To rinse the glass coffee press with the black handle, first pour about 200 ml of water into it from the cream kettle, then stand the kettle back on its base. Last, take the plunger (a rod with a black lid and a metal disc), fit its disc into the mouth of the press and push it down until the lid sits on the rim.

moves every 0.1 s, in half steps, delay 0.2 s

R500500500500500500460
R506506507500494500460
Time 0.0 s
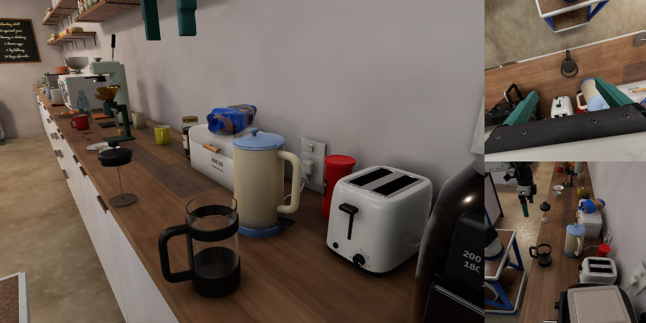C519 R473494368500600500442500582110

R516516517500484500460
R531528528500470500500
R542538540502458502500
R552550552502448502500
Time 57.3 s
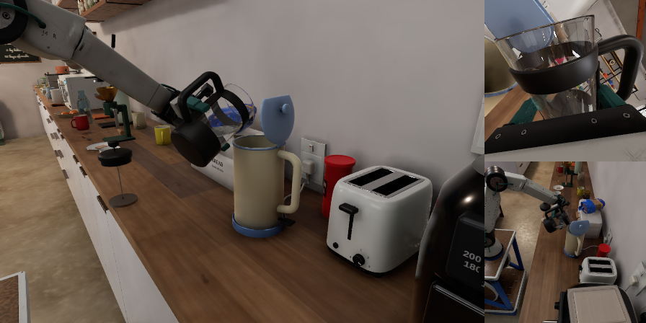C519 R484537411559508420467412467095

R500496500
hold
hold
R498496500
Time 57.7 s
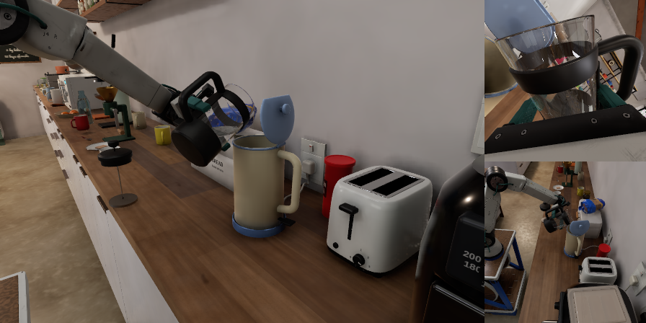C519 R484537411559508420467412467095

hold
hold
R500496498
hold
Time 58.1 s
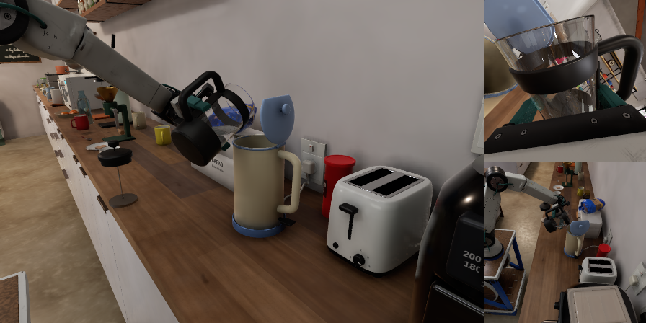C519 R484537411559508420467412467095

hold
R502496502497500505500
R505494505493500508500
R506494507490500508500
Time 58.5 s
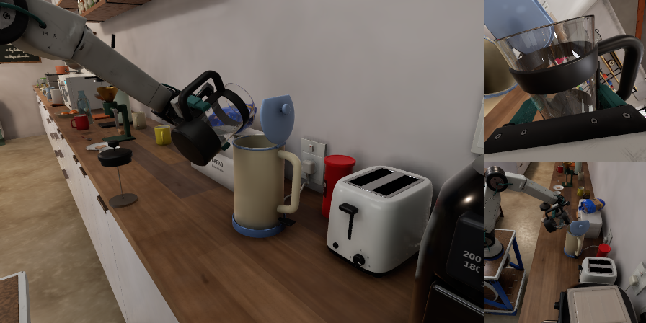C519 R484537411559508420467412467095

R506494509488500509500
R506492507488500511500
R505492505490500510500
R505492503492500508500
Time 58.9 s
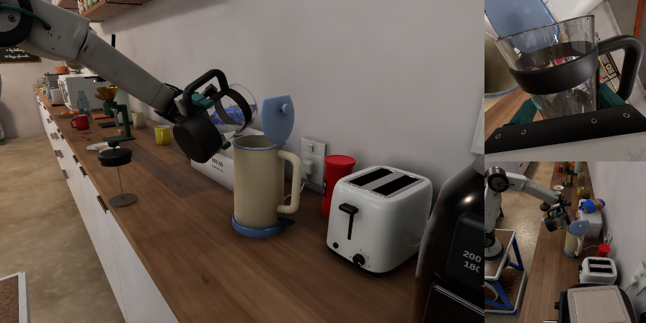C519 R486536412559506419472408473095

R503492503493500506500
R500492502493500506500
R500490500493500506500
R502490500493500506500
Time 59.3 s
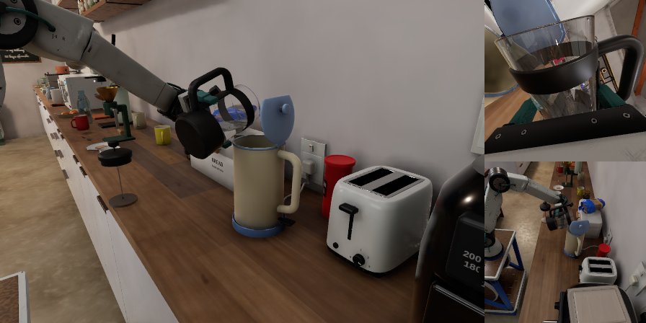C519 R487535413558505419479405479095

R500490500495500505500
R500492500495500505500
R500492500
R500494500497500503500
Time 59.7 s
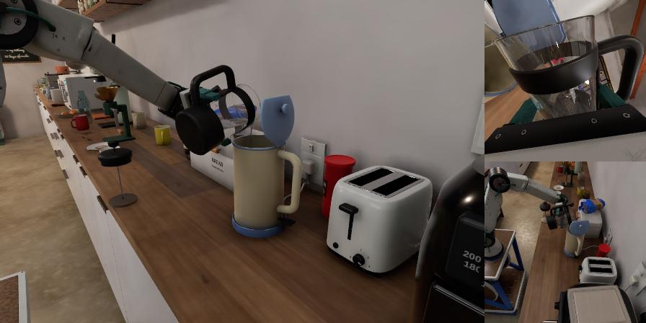C519 R487534413558504419483403483095

hold
R500496500
hold
hold
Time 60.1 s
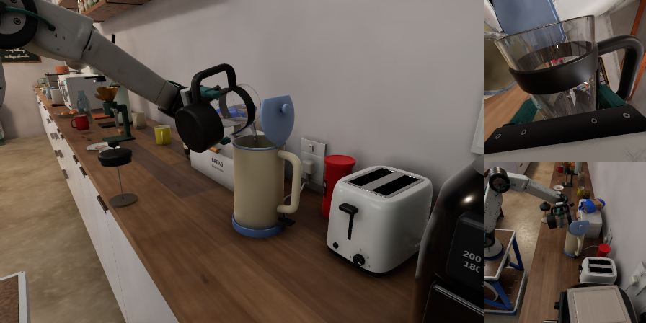C519 R487533414558504419485402485095

hold
hold
hold
R498500500
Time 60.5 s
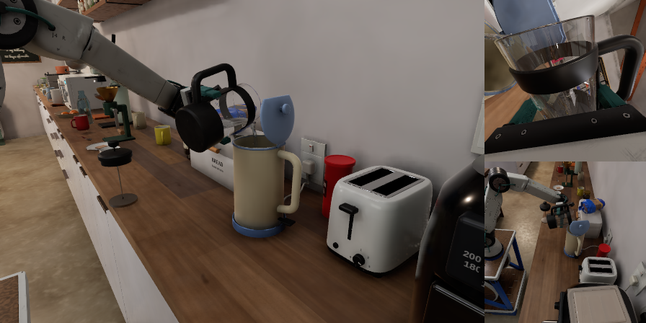C519 R487533414558504419485402485095

hold
hold
hold
hold
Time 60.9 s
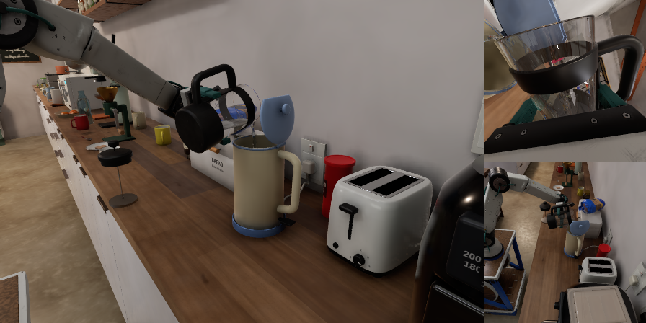C519 R487533414558504419485402485095

hold
hold
hold
hold
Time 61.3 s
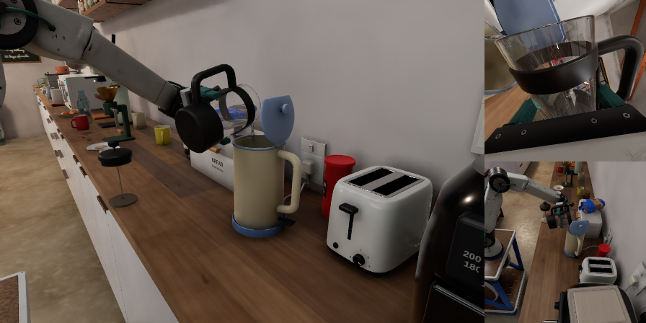C519 R487533414558504419485402485095

hold
hold
hold
hold
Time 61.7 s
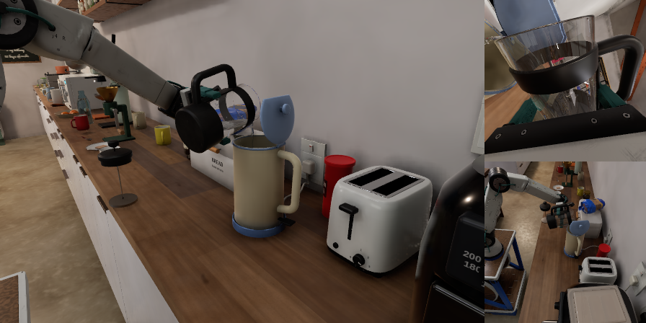C519 R487533414558504419485402485095

hold
hold
hold
hold
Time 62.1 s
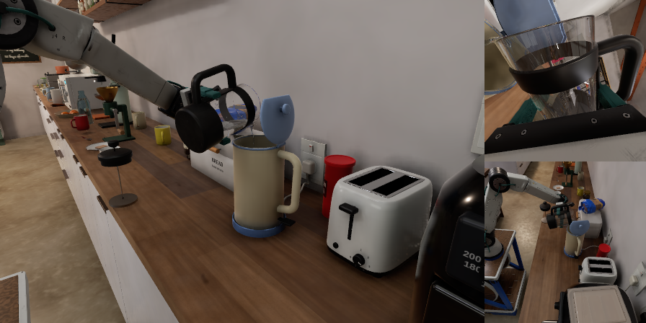C519 R487533414558504419485402485095

hold
hold
hold
hold
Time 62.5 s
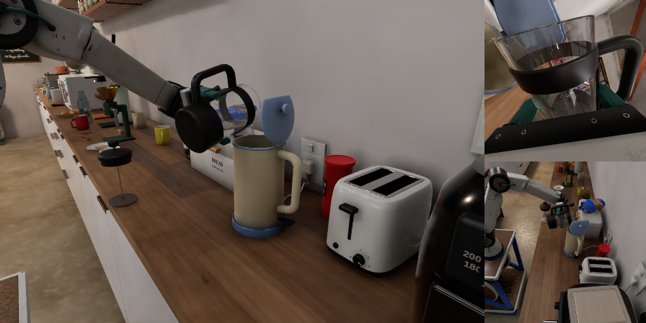C519 R487533414558504419485402485095

hold
hold
hold
hold
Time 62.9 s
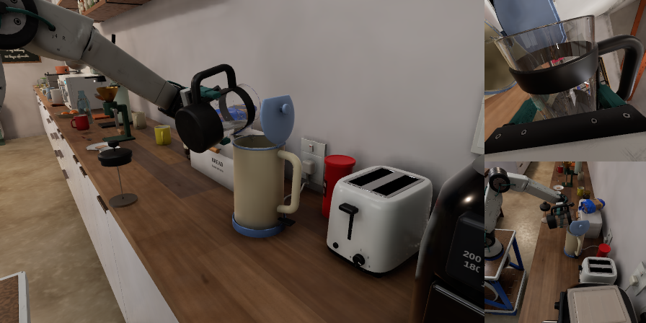C519 R487533414558504419485402485095

hold
hold
hold
hold
